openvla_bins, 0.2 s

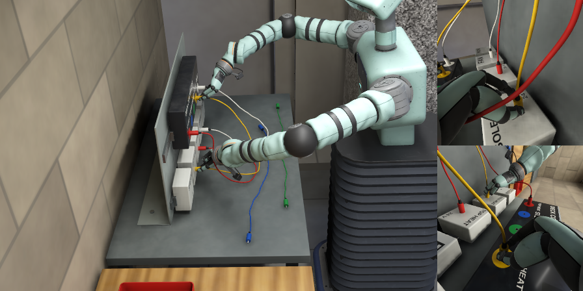R -61 -176 1930, -73 55 40, -5 55 -83, 2, tips 15 29 104, 13 50 105, 6 38 53. L -64 74 1841, -73 54 43, -8 55 -83, 2, tips 16 -29 105, 21 -50 106, 5 -38 53. Base. Camera 1117, -7 -84 -54

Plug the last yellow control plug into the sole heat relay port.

130 128 127 128 127 127 0 127 111 134 124 146 135 128 128 128 130 129 128 128 128 127 0 126 141 133 126 115 133 128 130 133 128 128 128
